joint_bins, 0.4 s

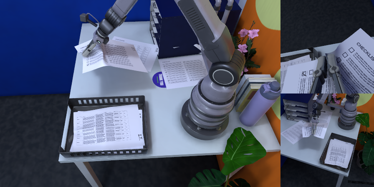R joints 31 36 110 93 26 60, 492 -197 252, 67 10 -73, 9 -99 -6, 2. Camera 305 467 857, -3 -59 -81, -100 5 0

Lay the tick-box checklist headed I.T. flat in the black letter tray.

96 101 153 135 112 164 4
